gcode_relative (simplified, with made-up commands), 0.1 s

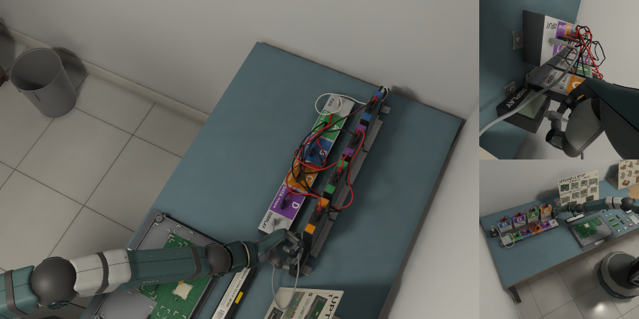R 921 47 88, 72 -50 -49, 60 80 5, 4, tips 18 33 106, 18 60 109, 6 45 64. Base. Camera 786 -323 1431, 2 45 -89, 98 -20 -7

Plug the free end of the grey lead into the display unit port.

G91 G1 X0.0 Y0.0 Z0.0 A-0.2 B-1.5 C0.1 S0.0
